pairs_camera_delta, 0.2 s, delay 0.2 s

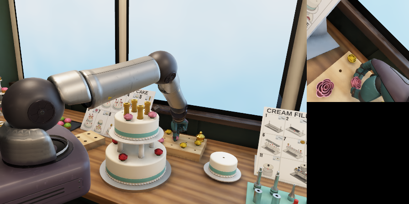R 113 180 1150, -4 96 28, 23 -26 94, 26, tips 15 26 124, 24 67 125, 6 68 125, -10 40 64, -21 39 58. Base. Camera 1343, 4 -96 -28

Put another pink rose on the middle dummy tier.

position x=+0 y=-35 z=-11 grip=-17 thumb thumb_x=+1 thumb_y=+10 thumb_z=-2 index index_x=-1 index_y=-7 index_z=-1 middle middle_x=+0 middle_y=-6 middle_z=-1 ring ring_x=+0 ring_y=+0 ring_z=-4 little little_x=+1 little_y=+1 little_z=-3 | base forward=+0 left=+0 turn_left=+0.0
